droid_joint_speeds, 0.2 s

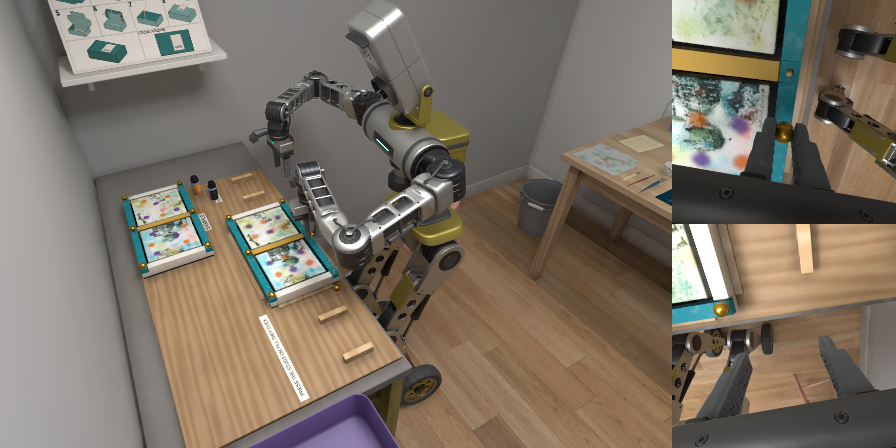R joints 74 79 -71 128 -91 94 39, 329 -309 133, 0 0 -100, 17 -99 0, 66. L joints 77 17 -84 112 -101 97 3, 335 3 90, 0 1 -100, -100 1 0, 17. Torso joints 402. Base. Camera 643 959 944, -29 -72 -63, -92 38 -1

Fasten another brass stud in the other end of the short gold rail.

[0.00, 0.00, 0.00, 0.00, 0.00, 0.00, 0.01, 0.40, 0.06, -0.41, -0.04, -0.40, 0.04, -0.04, -0.58, 1.00, 0.000, 0.000, 0.000, 0.00]
